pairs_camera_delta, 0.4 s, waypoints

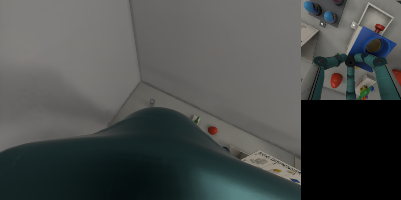R 436 408 713, 6 43 90, -83 -49 28, 20, tips 0 -19 152, 15 9 151, -16 9 151. Base. Camera 962, 0 -42 -91

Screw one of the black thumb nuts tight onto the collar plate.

position x=+0 y=+0 z=+2 rotation rx=+2.5 ry=+21.2 rz=+44.1 grip=-14 thumb thumb_x=+0 thumb_y=+19 thumb_z=-10 index index_x=-24 index_y=-15 index_z=-16 middle middle_x=+23 middle_y=-14 middle_z=-14 | base forward=+0 left=+0 turn_left=+0.0
